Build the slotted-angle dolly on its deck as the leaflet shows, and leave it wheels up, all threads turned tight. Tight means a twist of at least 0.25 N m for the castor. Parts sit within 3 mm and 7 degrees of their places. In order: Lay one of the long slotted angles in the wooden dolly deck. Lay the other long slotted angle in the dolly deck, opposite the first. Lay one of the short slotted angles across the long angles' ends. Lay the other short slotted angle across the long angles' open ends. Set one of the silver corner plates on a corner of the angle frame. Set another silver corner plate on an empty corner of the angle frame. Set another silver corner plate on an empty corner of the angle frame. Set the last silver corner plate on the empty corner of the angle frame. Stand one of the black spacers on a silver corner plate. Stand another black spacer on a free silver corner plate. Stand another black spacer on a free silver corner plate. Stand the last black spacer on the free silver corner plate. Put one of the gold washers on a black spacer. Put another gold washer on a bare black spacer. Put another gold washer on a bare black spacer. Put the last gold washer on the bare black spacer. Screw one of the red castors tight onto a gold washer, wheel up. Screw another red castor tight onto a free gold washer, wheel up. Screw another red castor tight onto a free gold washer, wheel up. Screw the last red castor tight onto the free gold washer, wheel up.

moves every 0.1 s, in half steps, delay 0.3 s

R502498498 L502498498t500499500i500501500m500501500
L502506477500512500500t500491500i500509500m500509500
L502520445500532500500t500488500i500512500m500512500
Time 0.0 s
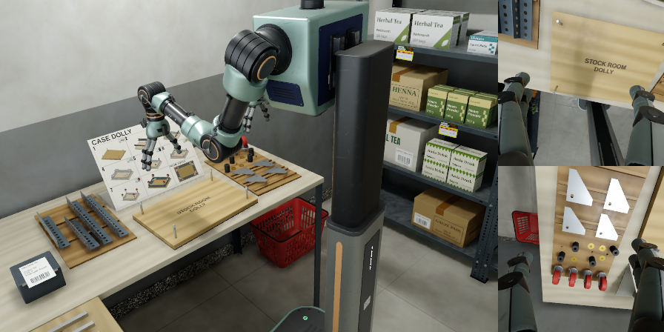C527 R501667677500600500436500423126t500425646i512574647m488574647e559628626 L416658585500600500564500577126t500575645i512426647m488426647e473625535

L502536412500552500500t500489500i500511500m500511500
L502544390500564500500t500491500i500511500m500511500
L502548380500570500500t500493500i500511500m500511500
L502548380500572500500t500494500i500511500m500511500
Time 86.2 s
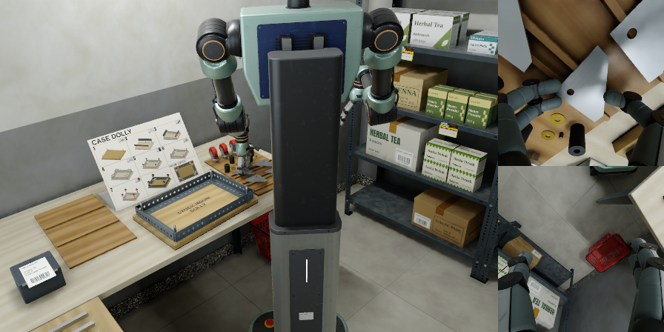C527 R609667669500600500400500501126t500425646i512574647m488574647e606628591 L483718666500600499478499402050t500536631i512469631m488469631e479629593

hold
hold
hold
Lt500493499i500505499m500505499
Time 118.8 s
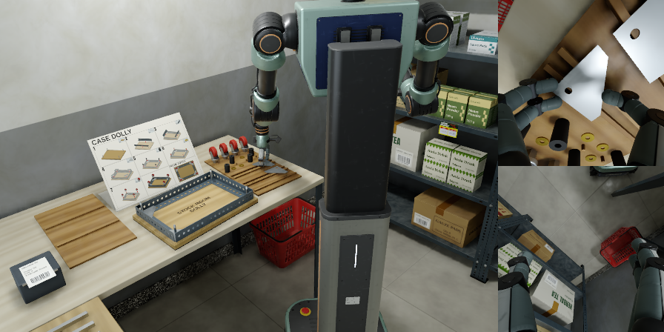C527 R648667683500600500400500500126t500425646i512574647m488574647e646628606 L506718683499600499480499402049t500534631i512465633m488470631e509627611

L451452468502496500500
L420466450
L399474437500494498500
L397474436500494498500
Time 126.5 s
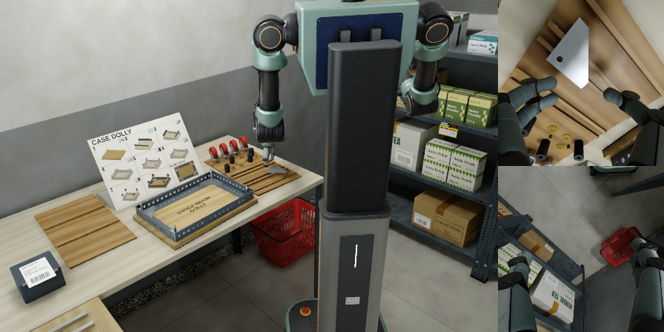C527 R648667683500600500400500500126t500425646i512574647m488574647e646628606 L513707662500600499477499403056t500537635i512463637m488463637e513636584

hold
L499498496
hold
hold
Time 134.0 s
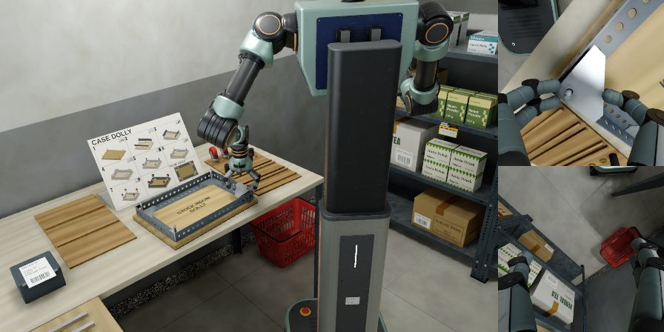C527 R648667683500600500400500500126t500425646i512574647m488574647e646628606 L483707606500600500401500513050t500534632i512468632m488468631e471614535

hold
L504498497500488502500t500499500m500501500
L507496495500478502500t500501500i500501500m500501500
L505496495500484500500t500501501i500498502m500498502
L504496497t500503504i500496505m500496505
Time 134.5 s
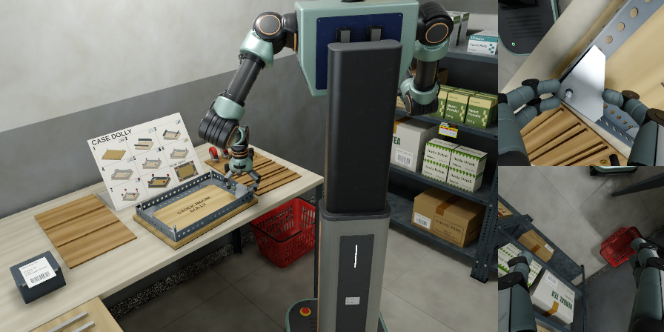C527 R648667683500600500400500500126t500425646i512574647m488574647e646628606 L483707606500600500401500512050t500534632i512468632m488468631e472614535

L498494498i500495505m500495505
L496492499t500502502m500497504
L496494499
hold
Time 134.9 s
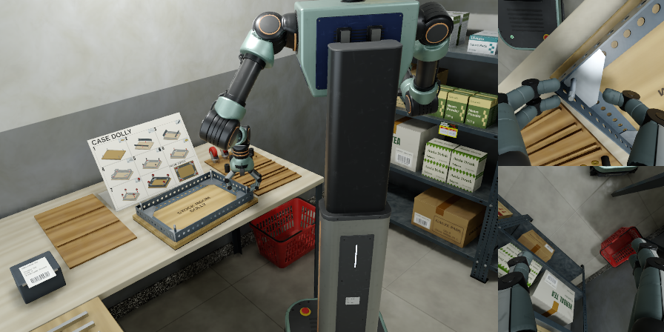C527 R648667683500600500400500500126t500425646i512574647m488574647e646627606 L484707606500600500400500503054t500537634i512466635m488466634e472614535

hold
hold
L500470500500498500500t500498498i500504494m500504494
L498446509500496500500t500487494i500512494m500512494
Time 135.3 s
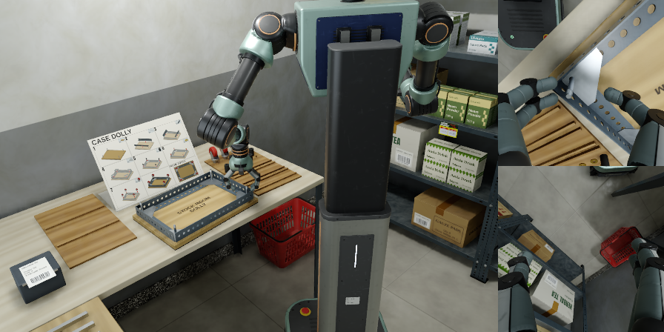C527 R648667683500600500400500500126t500425646i512574647m488574647e646628606 L483706606500600500400500503057t500538636i512463637m488463637e471613535

L486456543500490500500i500512495m500512495
L474482582500482500500t500497498i500501501m500501501
L467500610500474500500t500506500i500503499m500503499
L466510622500472500500t500499499i500502499m500502499
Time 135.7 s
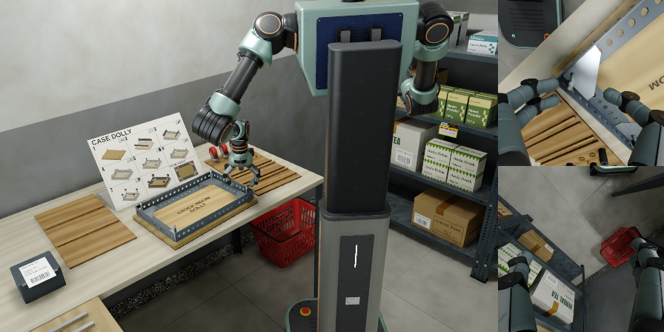C527 R648667683500600500400500500126t500425646i512574647m488574647e646627606 L483699607500600500400500501044t500531632i512470632m488470632e465610538

L466514622500472500500t500501502i500506497m500506497
L463514621500472500500t500493499i500510496m500510496
L463512619502472502500t500498499i500501500m500501500
L463512621502472502500t500495497i500501500m500501500
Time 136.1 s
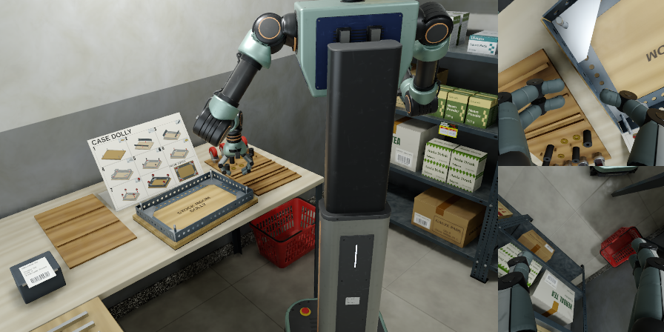C527 R648667683500600500400500500126t500425646i512574647m488574647e646627606 L477700628500600500401500485041t500532631i512474631m488474631e467619552

L468512614500472502500t500498499i500496502m500496502
L472512601500476500500
L479516571502482502500
L488520537502490502500
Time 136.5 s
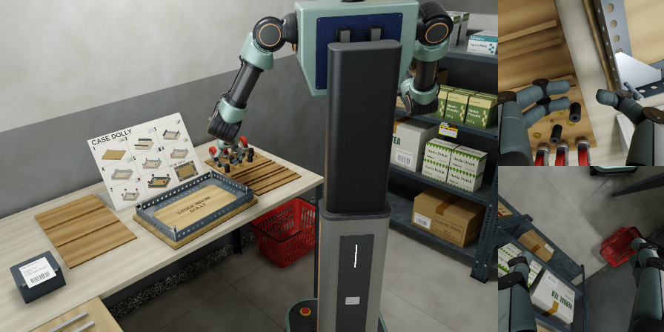C527 R648667683500600500400500500126t500425646i512574647m488574647e646628606 L468703657500600500407500463030t500526629i512478630m488478630e476627582

L496514511
hold
hold
hold
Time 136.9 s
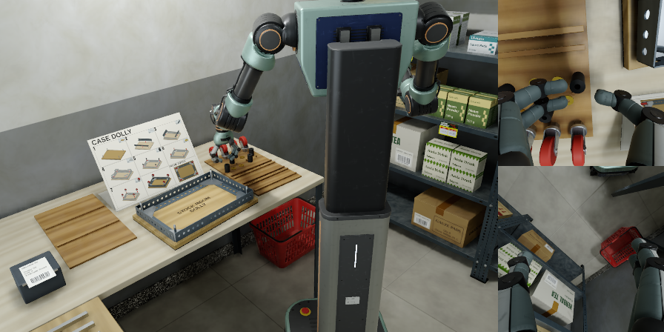C527 R648668684500600500400500500126t500425646i512574647m488574647e646628606 L464707670500600500412500453032t500525629i512476631m488476631e479626594

hold
hold
L502518500
L502538502
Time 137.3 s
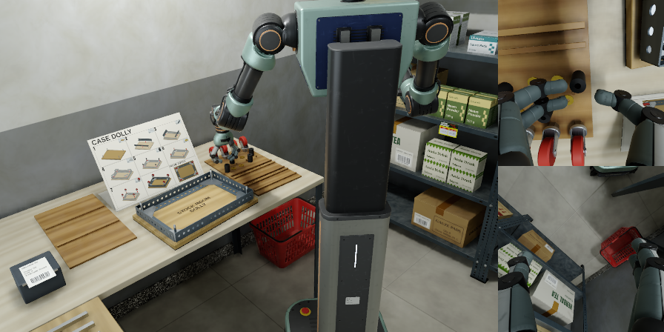C527 R648667683500600500400500500126t500425646i512574647m488574647e646628606 L464707670500600500412500453032t500525629i512476631m488476631e480626595

L502540502
L502528502
L500514498
hold
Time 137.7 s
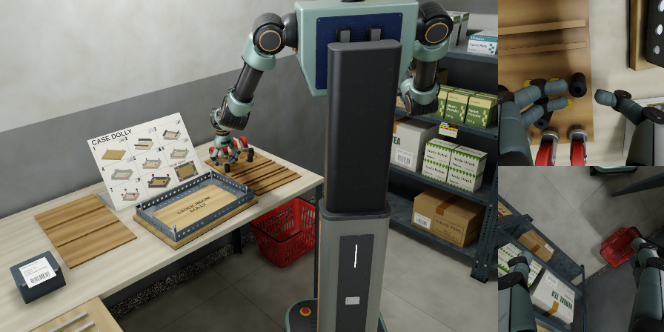C527 R648667683500600500400500500126t500425646i512574647m488574647e646628606 L464712670500600500412500453032t500525629i512476631m488476631e481626597

hold
L502498498
Lt500495500i500504500m500504500
Lt500487500i500512500m500512500
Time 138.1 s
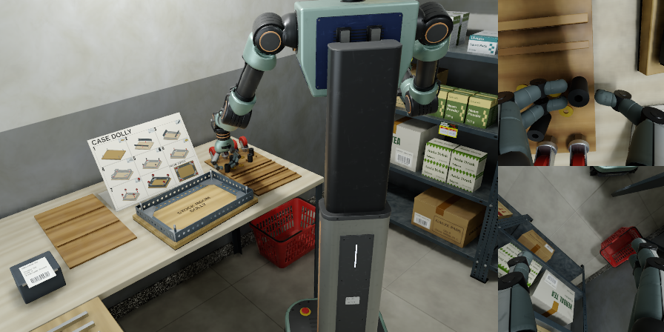C527 R648667683500600500400500500126t500425646i512574647m488574647e646628606 L464716671500600500412500453032t500525629i512476631m488476631e483626599

Li500512500m500512500
Lt500500499i500500499m500501499
Lt500501498i500500498m500499498
hold
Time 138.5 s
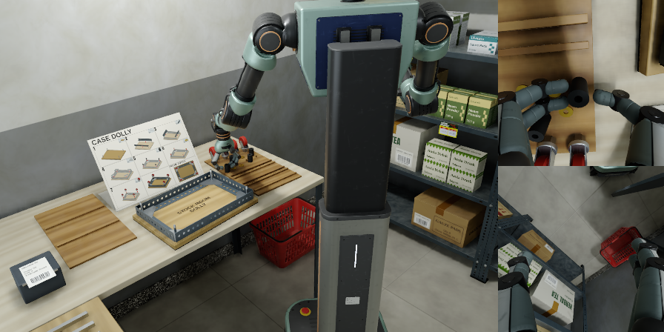C527 R648667683500600500400500500126t500425646i512574647m488574647e646628606 L464716671500600500412500453024t500521630i512479631m488480631e483626600

L500494498t500499499
L497474496i500501500m500500501
L490454492500498500500
L463456474500494500500
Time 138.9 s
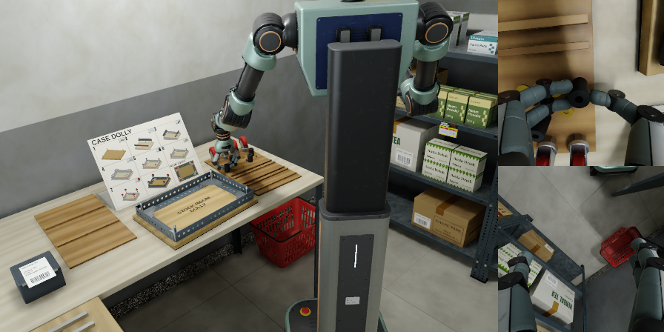C527 R648667683500600500400500500126t500425646i512574647m488574647e646628606 L464716671500600500412500453018t500518629i512482630m488483629e483626600

L434468453500490500500t500499500m500501500
L410478439500486500500i500501500
L400482433500484500500
L396484432500484500500
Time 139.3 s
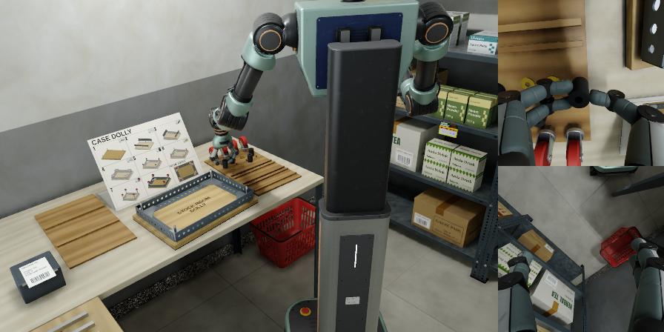C527 R648667683500600500400500500126t500425646i512574647m488574647e646628606 L461709669500600500413500451018t500518628i512483630m488483630e478625595

L396482430500484500500
L398482431500484500500
L399482429500484500500
L407482424500484500500
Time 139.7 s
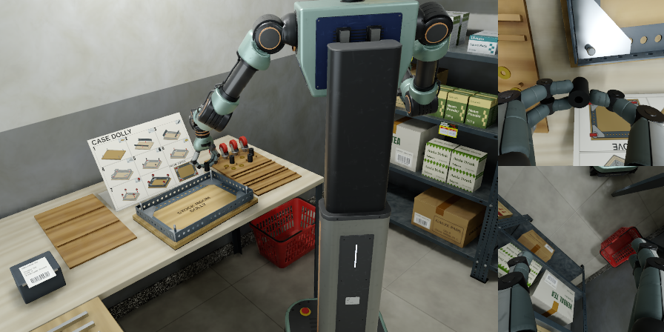C527 R648667683500600500400500500126t500425646i512574647m488574647e646628606 L441706655500600500419500442017t500517629i512483630m488483630e464619584

L409482415500484500500
L420482409500484500500
L429482401500484500500
L434482396500486502500
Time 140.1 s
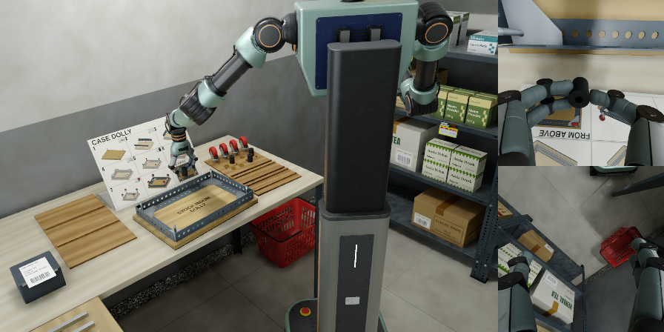C527 R648667683500600500400500500126t500425646i512574647m488574647e646628606 L419702640500600500426500433017t500517629i512483630m488483630e452609576

L433482392500484502500
L433482392500484500500
L436482396500484500500
L441484403500486500500
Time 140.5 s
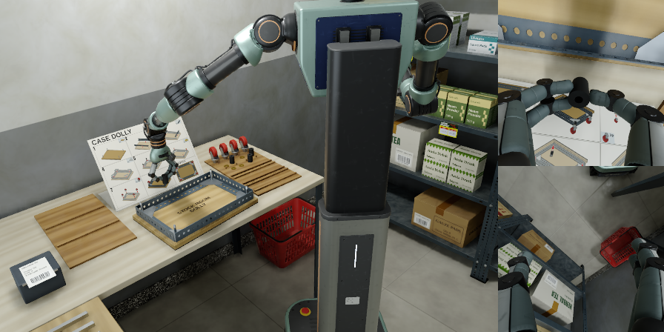C527 R648667683500600500400500500126t500425646i512574647m488574647e646628606 L403699620500600500434500425017t500517629i512483630m488483630e444597567

L450486414500488500500
L464494437500490500500
L478502459500494500500
L492504481
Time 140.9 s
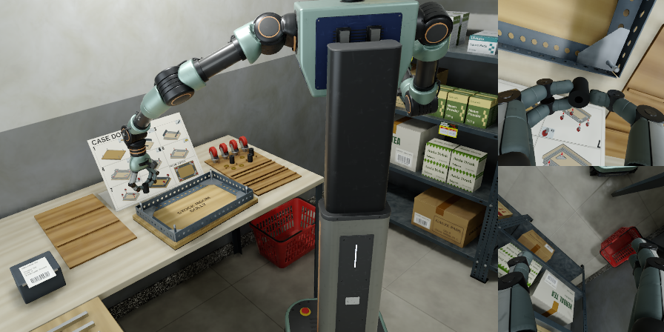C527 R648667683500600500400500500126t500425646i512574647m488574647e646628606 L389696598500600500443500418017t500517629i512483630m488483630e440587562

hold
hold
hold
hold
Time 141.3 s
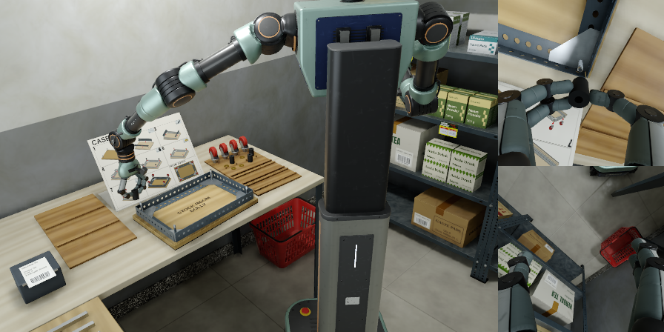C527 R648667683500600500400500500126t500425646i512574647m488574647e646627606 L383696589500600501447501415017t500517629i512483630m488483630e440589562

L511498494502500502500
L522500488506498501500
L524500485506498501500
L518500489506500501500
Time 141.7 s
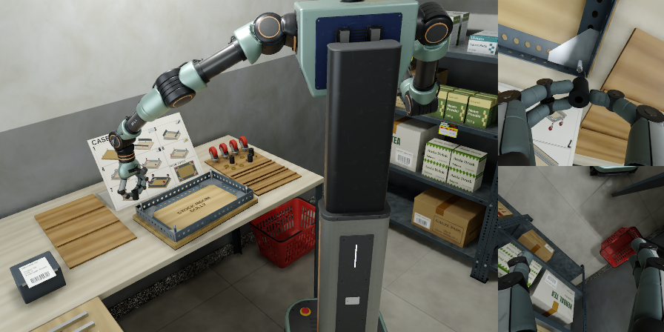C527 R648667683500600500400500500126t500425646i512574647m488574647e646627606 L383696589500600500447500415017t500517629i512483630m488483630e440589562

L511502494
L506504497
hold
hold
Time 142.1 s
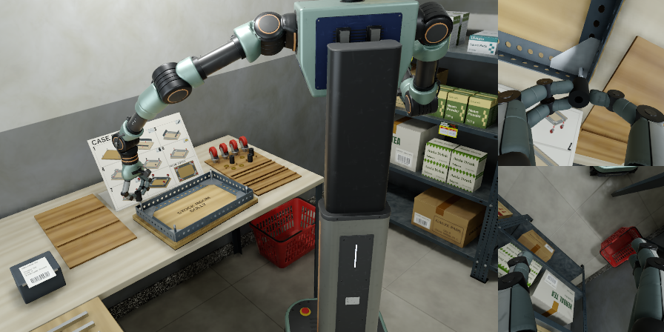C527 R648667683500600500400500500126t500425646i512574647m488574647e646628606 L387697587499600505448503415017t500517629i512483630m488483630e439584558

hold
hold
hold
hold
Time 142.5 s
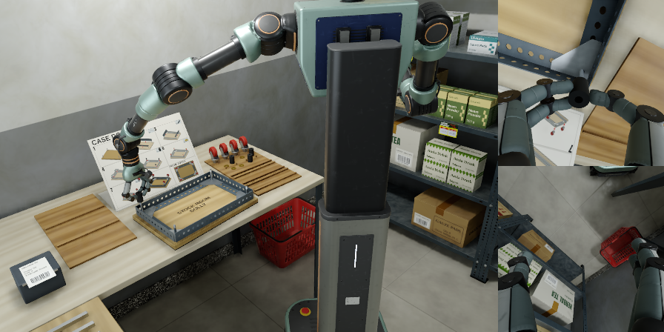C527 R648667683500600500400500500126t500425646i512574647m488574647e646627606 L387698587499600505448504415017t500517629i512483630m488483630e439585558

L502500498
L501502496
L503504495
L504506497
L502508500
L502508500
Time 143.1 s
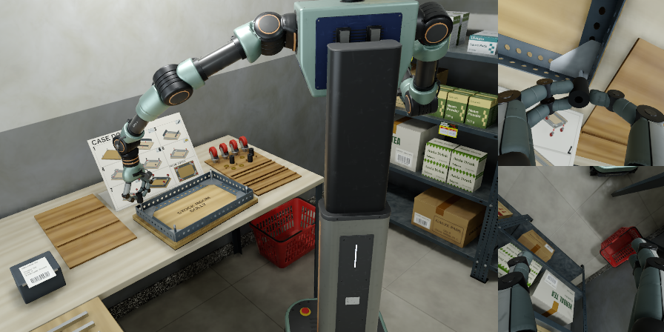C527 R648667683500600500400500500126t500425646i512574647m488574647e646628606 L387699587499600505448504415017t500517629i512483630m488483630e440586557

L502508498
L502508498
L502508498
L502508498
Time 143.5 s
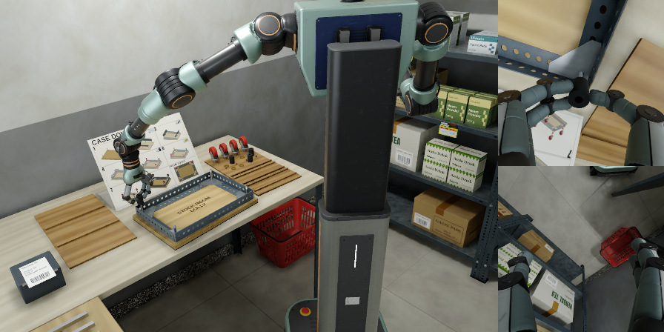C527 R648667683500600500400500500126t500425646i512574647m488574647e646628606 L387701587499600505448504415017t500517629i512483630m488483630e441588558

L502508498
L504508497
L504508497
L502506498
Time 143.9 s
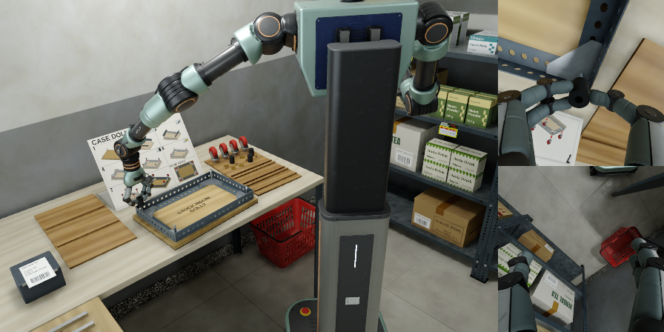C527 R648667683500600500400500500126t500425646i512574647m488574647e646628606 L387703587499600505448504415017t500517629i512483630m488483630e442592559

L502506500t500499500i500502500m500501500
L502508498
L502508498i500502499m500502499
L502508498t500498499
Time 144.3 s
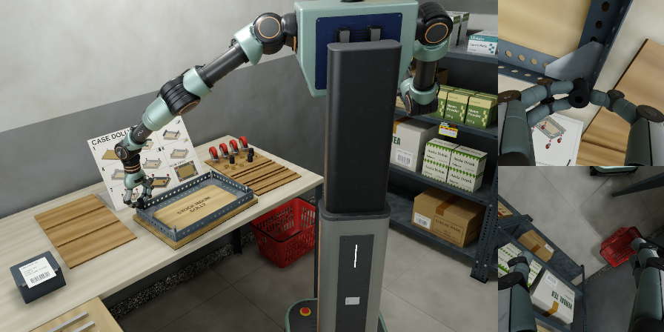C527 R648667683500600500400500500126t500425646i512574647m488574647e646627606 L387705587499600505448504415017t500517629i512483630m488483630e444595560

Li500502499
hold
Lt500498500
hold
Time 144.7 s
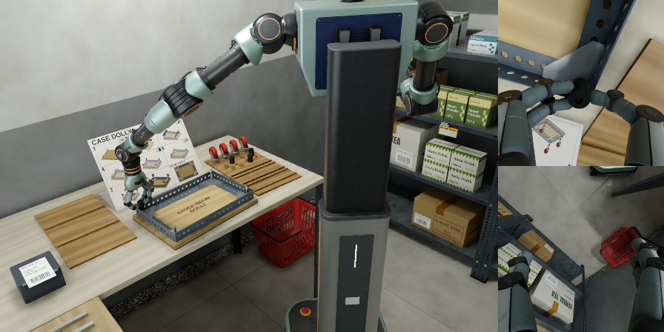C527 R648667683500600500400500500126t500425646i512574647m488574647e646628606 L387707587499600505448504415016t500517628i512484630m488484630e445598562

Lt500499500m500501500
Li500501500
Lt500501500i500499500m500499500
Lt500503500i500498500m500498500
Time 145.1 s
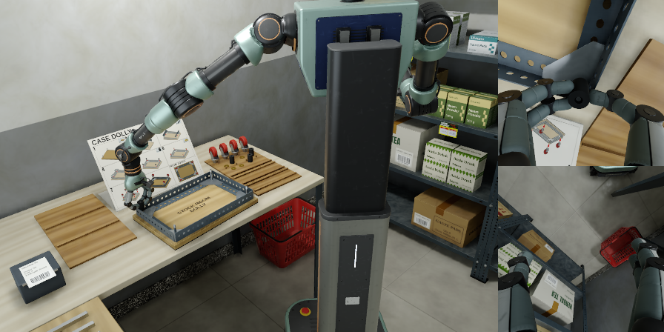C527 R648667683500600500400500500126t500425646i512574647m488574647e646628606 L387707587499600505448504415016t500516629i512484630m488484630e445598562

Lt500504500i500496500m500496500
Lt500505500i500495500m500495500
Lt500506500i500494500m500494500
Lt500505500m500495500
hold
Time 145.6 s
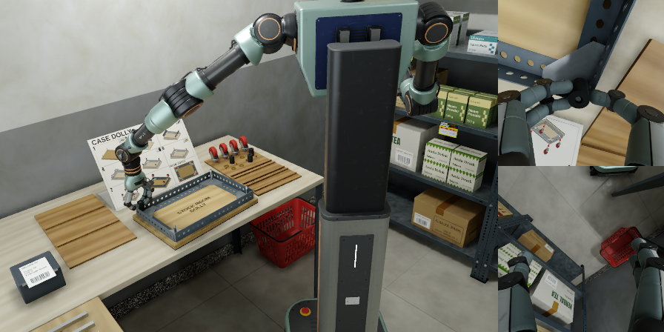C527 R648667683500600500400500500126t500425646i512574647m488574647e646628606 L387707587499600505448504415020t500519629i512482630m488482630e445598562

hold
Lt500501501
hold
L502492500
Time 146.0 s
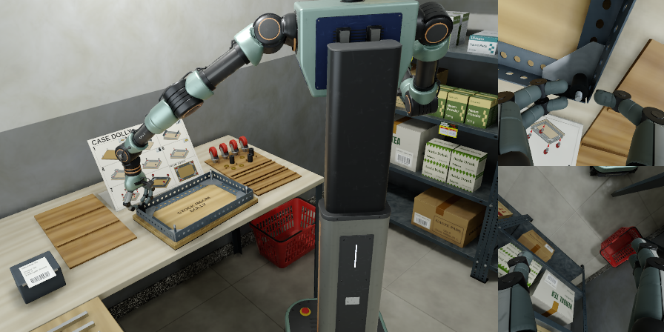C527 R648667683500600500400500500126t500425646i512574647m488574647e646628606 L387707587499600505448504415032t500525629i512476630m488476630e445598562

L505470503
L514450512500502500500
L548458538500508500500
L581478564498512500500
L598490580498514500500
